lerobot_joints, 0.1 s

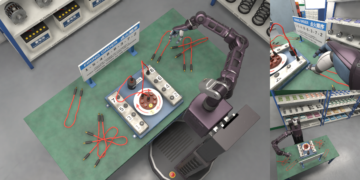R joints 71 69 -59 94 123 -65 7, 480 -219 264, -29 60 -74, 90 43 0, 15, tips 13 20 105, 13 58 106, 6 37 62, -9 34 55, -18 33 50. Torso joints 653. Base. Camera -44 571 1744, 28 -25 -93, -66 -75 1
{"j1.pos": 70.7, "j2.pos": 69.4, "j3.pos": -59.1, "j4.pos": 94.0, "j5.pos": 122.5, "j6.pos": -65.1, "j7.pos": 7.1, "grip.pos": 18, "thumb_x.pos": 12.8, "thumb_y.pos": 20.4, "thumb_z.pos": 104.6, "index_x.pos": 13.0, "index_y.pos": 58.5, "index_z.pos": 105.9, "middle_x.pos": 5.6, "middle_y.pos": 37.0, "middle_z.pos": 62.0, "ring_x.pos": -8.6, "ring_y.pos": 34.2, "ring_z.pos": 55.2, "little_x.pos": -18.3, "little_y.pos": 33.3, "little_z.pos": 49.7, "t1.pos": 653.2, "forward.pos": 0.0, "left.pos": 0.0, "turn_left.pos": 0.0}

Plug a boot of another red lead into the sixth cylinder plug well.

{"j1.pos": 67.4, "j2.pos": 61.7, "j3.pos": -62.5, "j4.pos": 83.9, "j5.pos": 119.4, "j6.pos": -60.8, "j7.pos": 0.5, "grip.pos": 18, "thumb_x.pos": 12.9, "thumb_y.pos": 20.3, "thumb_z.pos": 104.6, "index_x.pos": 13.0, "index_y.pos": 58.6, "index_z.pos": 105.9, "middle_x.pos": 5.6, "middle_y.pos": 36.9, "middle_z.pos": 61.4, "ring_x.pos": -8.6, "ring_y.pos": 34.1, "ring_z.pos": 54.9, "little_x.pos": -18.2, "little_y.pos": 33.4, "little_z.pos": 49.5, "t1.pos": 653.2, "forward.pos": 0.0, "left.pos": 0.0, "turn_left.pos": 0.0}
